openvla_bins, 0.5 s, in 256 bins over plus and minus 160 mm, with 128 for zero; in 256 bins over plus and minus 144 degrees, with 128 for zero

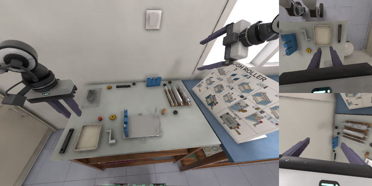R 327 -195 485, -27 -2 96, -11 99 -1, 128. L -291 92 410, 0 70 72, -98 14 -14, 34. Base. Head 0 46. Camera 535, 0 -70 -72

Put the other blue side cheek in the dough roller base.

36 133 180 134 131 86 255 128 128 128 128 128 128 68 128 128 128 128 128
